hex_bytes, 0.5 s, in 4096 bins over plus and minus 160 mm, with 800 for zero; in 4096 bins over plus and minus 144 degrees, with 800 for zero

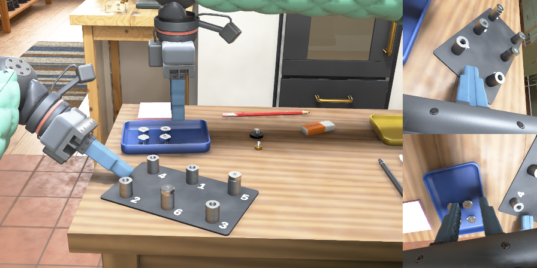R -35 333 790, 0 100 1, 9 1 -100, 30. L -112 388 679, 80 58 -15, 2 -28 -96, 0. Camera 1227, 1 43 90, 100 -1 0

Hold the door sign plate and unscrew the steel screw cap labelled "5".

A79C4D7C57FD7FFAB4BB58018067FD800800800FFF
